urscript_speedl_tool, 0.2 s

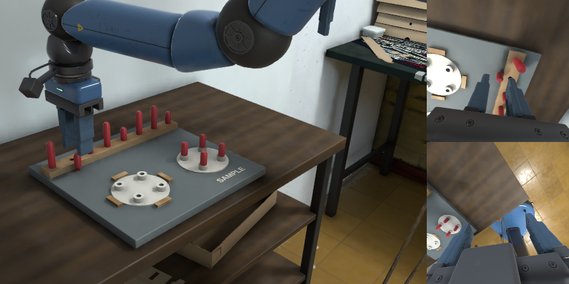R 190 255 1020, 0 100 0, 94 0 34, 94. L -217 419 796, 0 100 0, -77 0 64, 30. Base. Camera 493, 2 45 89, 100 -5 0

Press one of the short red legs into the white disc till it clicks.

speedl(in_tool([0.000, 0.000, 0.000, 0.00, 0.00, 0.00]), a=5) # right
rq_move(0) # right
speedl(in_tool([0.000, 0.000, 0.000, 0.00, 0.00, 0.00]), a=5) # left
rq_move(173) # left
set_base([0.000, 0.000, 0.00])
